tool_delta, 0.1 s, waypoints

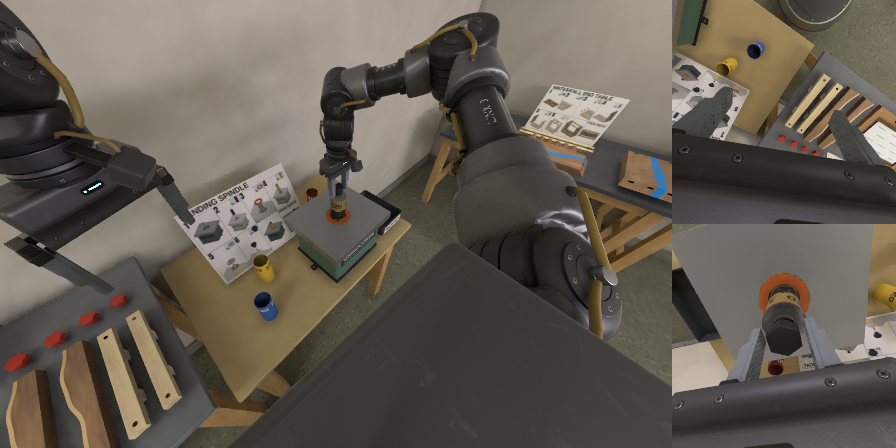R 7 463 559, 0 100 0, -69 0 -72, 46. L -250 241 174, 0 100 0, -43 0 -91, 110. Base. Camera 784, 0 75 66, 100 0 0

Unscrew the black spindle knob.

R500500500500500500469 L500500500 B500500499
